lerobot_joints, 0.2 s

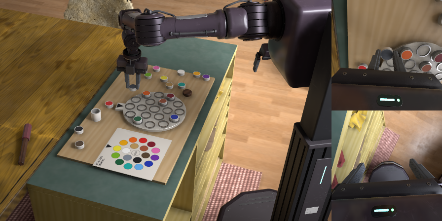R joints 4 12 -45 118 1 -101 45, 375 -24 87, 27 1 -96, 1 -100 -1, 110. L joints 55 84 -75 83 -70 -1 68, 375 538 64, 0 1 -100, -34 -94 -1, 29. Torso joints 723. Base. Camera -1139 719 1100, 78 -16 -61, -19 -98 2
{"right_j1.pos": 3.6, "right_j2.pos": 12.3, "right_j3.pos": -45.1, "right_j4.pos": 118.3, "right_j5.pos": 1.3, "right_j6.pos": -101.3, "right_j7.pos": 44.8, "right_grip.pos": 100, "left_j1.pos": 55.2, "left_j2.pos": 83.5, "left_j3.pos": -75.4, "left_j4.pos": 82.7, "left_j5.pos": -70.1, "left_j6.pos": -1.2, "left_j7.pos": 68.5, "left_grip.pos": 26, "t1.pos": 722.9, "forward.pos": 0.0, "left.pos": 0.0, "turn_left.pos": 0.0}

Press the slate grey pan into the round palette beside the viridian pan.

{"right_j1.pos": 3.6, "right_j2.pos": 12.2, "right_j3.pos": -45.1, "right_j4.pos": 118.2, "right_j5.pos": 1.3, "right_j6.pos": -101.2, "right_j7.pos": 44.7, "right_grip.pos": 100, "left_j1.pos": 51.1, "left_j2.pos": 93.0, "left_j3.pos": -77.1, "left_j4.pos": 94.7, "left_j5.pos": -64.5, "left_j6.pos": 0.2, "left_j7.pos": 71.7, "left_grip.pos": 18, "t1.pos": 722.9, "forward.pos": -0.1, "left.pos": 0.0, "turn_left.pos": 0.0}
